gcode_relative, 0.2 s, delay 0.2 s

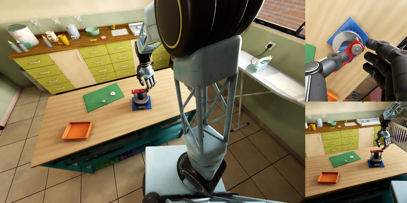R 602 227 219, 0 0 -100, -66 -75 0, 36, tips 0 -31 175, 30 28 178, 0 28 178, -30 28 178. Camera 15 200 784, 61 -2 -79, -4 -100 0

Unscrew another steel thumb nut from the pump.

G91 G1 X0.0 Y0.0 Z0.0 A0.1 B0.0 C-0.4 S35.1
